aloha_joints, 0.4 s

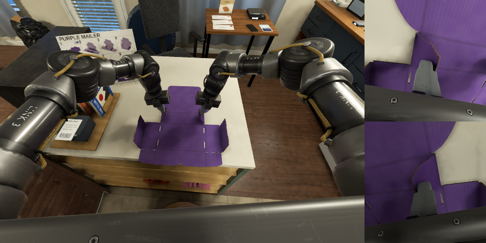R joints 87 15 -115 72 -55 10 -24, 602 -136 69, 2 17 -99, -11 -98 -17, 0. L joints 85 2 -114 53 -60 16 -41, 625 68 68, -1 -17 -99, -11 -98 17, 0. Torso joints 795. Base. Camera 122 -4 680, 57 -3 -82, -6 -100 0
[1.478, 0.039, -1.990, 0.916, -1.043, 0.285, -0.722, 0.00, 1.521, 0.269, -2.014, 1.249, -0.964, 0.168, -0.427, 0.00, 0.795, 0.000, 0.000, 0.000]

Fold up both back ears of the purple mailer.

[1.390, 0.028, -1.966, 0.828, -0.935, 0.340, -0.771, 0.00, 1.424, 0.279, -1.980, 1.191, -0.833, 0.174, -0.483, 0.00, 0.795, 0.000, 0.000, 0.000]
